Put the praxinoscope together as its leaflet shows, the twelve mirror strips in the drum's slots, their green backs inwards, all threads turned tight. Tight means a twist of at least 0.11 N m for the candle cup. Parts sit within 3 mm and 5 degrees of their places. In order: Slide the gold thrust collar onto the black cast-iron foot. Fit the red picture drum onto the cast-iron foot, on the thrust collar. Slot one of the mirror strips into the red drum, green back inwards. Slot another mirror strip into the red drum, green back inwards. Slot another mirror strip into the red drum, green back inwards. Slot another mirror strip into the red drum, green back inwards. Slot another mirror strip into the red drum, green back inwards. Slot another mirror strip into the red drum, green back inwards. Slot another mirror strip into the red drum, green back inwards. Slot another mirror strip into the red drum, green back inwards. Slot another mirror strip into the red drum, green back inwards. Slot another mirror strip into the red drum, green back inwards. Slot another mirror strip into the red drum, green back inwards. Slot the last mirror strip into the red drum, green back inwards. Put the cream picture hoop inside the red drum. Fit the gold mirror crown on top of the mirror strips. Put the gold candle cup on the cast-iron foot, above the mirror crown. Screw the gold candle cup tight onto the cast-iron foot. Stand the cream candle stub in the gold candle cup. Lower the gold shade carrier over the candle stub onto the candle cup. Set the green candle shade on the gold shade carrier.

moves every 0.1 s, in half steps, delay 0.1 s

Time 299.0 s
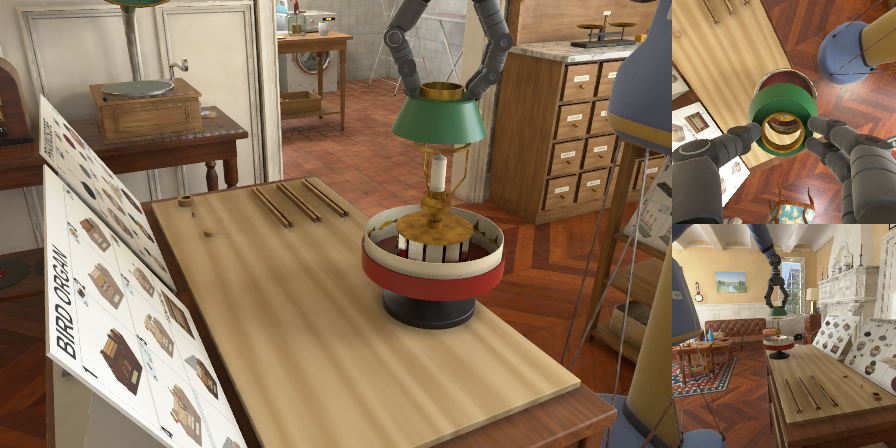C525 R532536438499600500600501491059t500459677i515540678m485540678e537419544

hold
R502498498
hold
hold
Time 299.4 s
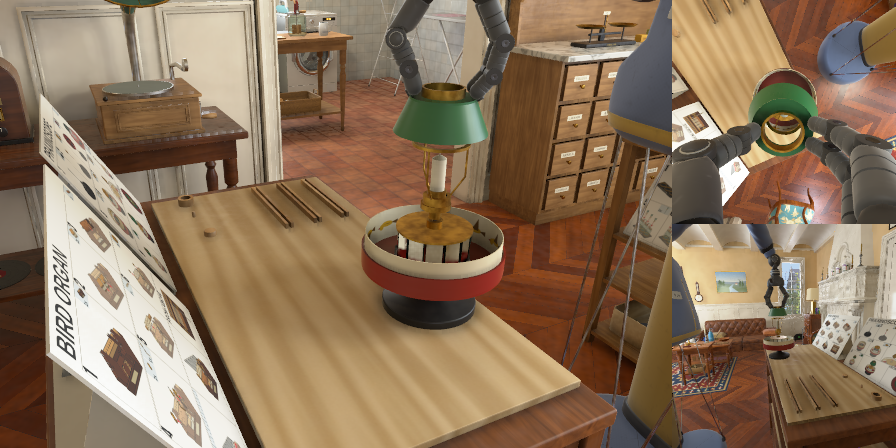C525 R533536438499600500600501491059t500459677i515540678m485540678e537419544

hold
hold
R504510499
R504526499498500500500
R504540499
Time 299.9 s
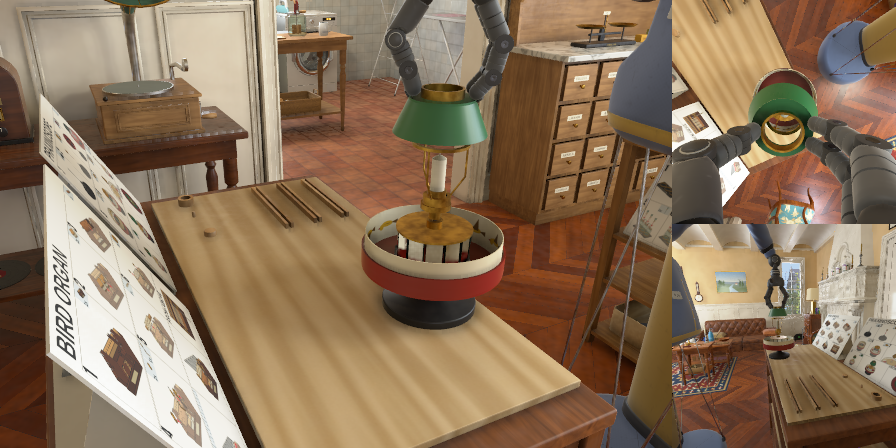C525 R533538438499600500600501491059t500459677i515540678m485540678e535421544

R504546501
R506542501
R506532501498500500500
R504522499e491516502
